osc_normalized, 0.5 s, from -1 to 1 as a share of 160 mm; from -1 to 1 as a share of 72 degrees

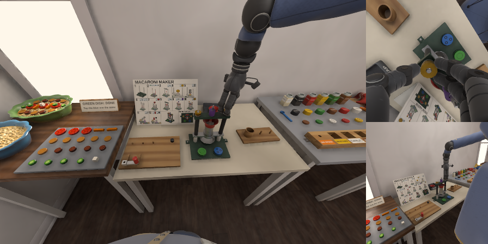R 642 -139 242, 0 1 -100, -84 55 0, 24, tips 0 -24 176, 15 22 178, -15 23 178. Head 8 42. Camera 139 7 588, 74 11 -67, 14 -99 0

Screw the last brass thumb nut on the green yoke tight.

[-0.002, 0.017, 0.012, -0.003, -0.007, 0.726, 0.60, 0.000, -0.010, 0.002, 0.000, 0.021, -0.003, 0.000, 0.019, 0.002, 0.000, 0.000]
